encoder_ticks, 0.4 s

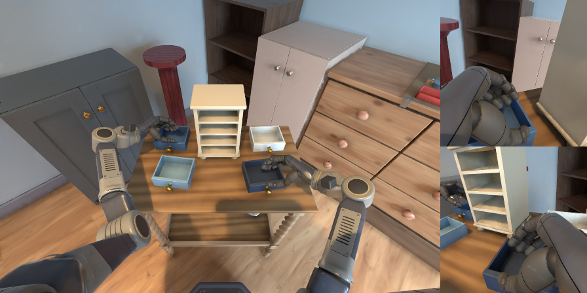R joints -4 8 34 99 63 -87 -22, 461 -156 836, 5 77 -64, 94 17 28, 41, tips 15 18 124, 21 75 125, 4 75 125, -12 76 122, -28 78 109. L joints 7 40 23 58 53 -74 -29, 652 181 837, 10 -76 -64, -96 10 -27, 41, tips 15 -19 124, 21 -75 126, 4 -75 125, -12 -76 122, -28 -78 109. Torso joints 505. Base. Head 0 48. Camera 112 0 1364, 67 0 -75, 0 -100 0
2001,2141,2435,3178,2769,1057,1796,41,15,18,124,21,75,125,4,75,125,-12,76,122,-28,78,109,2126,2504,2309,2702,2647,1201,1722,41,15,-19,124,21,-75,126,4,-75,125,-12,-76,122,-28,-78,109,505,0,0,2048,2048,2594

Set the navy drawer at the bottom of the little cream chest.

2002,2146,2435,3188,2766,1050,1807,42,15,18,124,21,75,125,4,75,125,-12,76,122,-28,78,109,2125,2506,2308,2711,2644,1196,1732,41,15,-19,124,21,-75,126,4,-76,125,-12,-76,122,-28,-78,109,489,0,0,2048,2049,2594
